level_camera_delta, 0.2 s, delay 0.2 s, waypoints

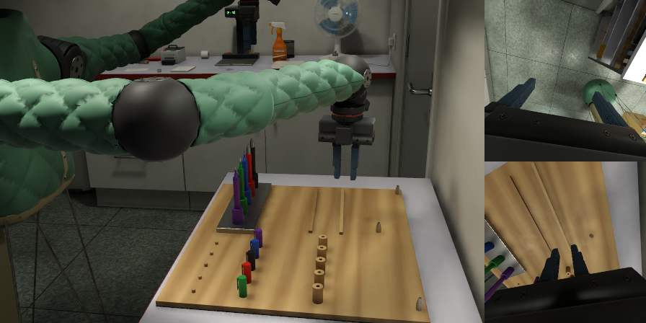R 205 423 1092, -1 100 0, 94 1 -34, 23. L 18 235 1812, 0 100 0, -18 0 -98, 110. Base. Camera 555, -1 34 94, 100 4 0

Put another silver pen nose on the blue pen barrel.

R556539460501419500500 L500500500 B500500500
